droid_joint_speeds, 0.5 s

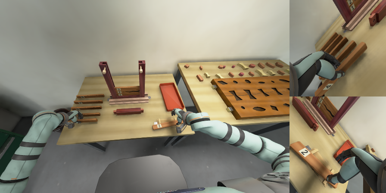R joints 13 60 -35 137 42 -86 82, 365 -228 800, 0 0 -100, 99 11 0, 49, tips 13 8 104, 18 70 105, 4 70 106. L joints 4 40 1 110 61 -84 34, 430 360 763, -10 -2 -99, -99 8 10, 7, tips 13 -30 105, 19 -50 104, 4 -50 102. Torso joints 229. Base. Camera 145 -8 1345, 60 -8 -80, -11 -99 2

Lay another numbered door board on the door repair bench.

[0.00, 0.00, 0.00, 0.00, 0.00, 0.00, 0.00, 0.40, 0.000, 0.000, 0.000, 0.000, 0.000, 0.000, 0.000, 0.000, 0.000, -0.02, -0.07, -0.03, -0.11, -0.11, 0.14, -0.12, 1.00, 0.000, 0.000, 0.000, 0.000, 0.000, 0.000, 0.000, 0.000, 0.000, 0.000, 0.000, 0.000, 0.000]
